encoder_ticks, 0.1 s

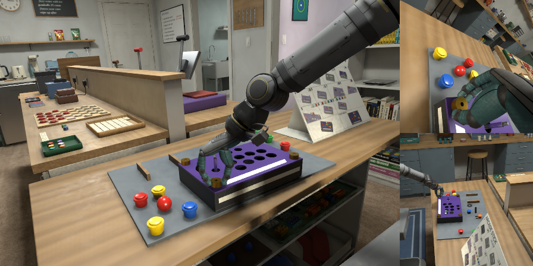R joints 12 7 40 122 22 18 -37, 420 226 82, 0 0 -100, 72 70 0, 18, tips 13 22 104, 20 53 105, 6 53 104. Torso joints 447. Base. Camera 1 498 358, 82 -47 -31, -51 -86 -6
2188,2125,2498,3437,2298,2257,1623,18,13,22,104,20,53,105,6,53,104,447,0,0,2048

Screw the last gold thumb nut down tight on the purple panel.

2051,2101,2397,3453,2030,2228,2024,3,14,33,101,19,47,104,6,49,103,447,0,0,2048
